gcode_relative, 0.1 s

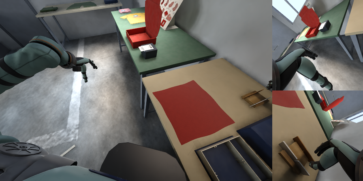R 586 -609 95, 14 -21 -97, 83 56 0, 28, tips 13 19 104, 18 59 105, 4 59 105. L 446 339 184, 0 0 -100, -100 0 0, 81, tips 13 10 103, 18 -89 104, 3 -90 105. Base. Camera 164 18 510, 56 16 -82, 22 -97 -4

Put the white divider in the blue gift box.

T1 G91 G1 X0.0 Y-1.0 Z-8.8 A0.0 B0.0 C0.0 S28.1
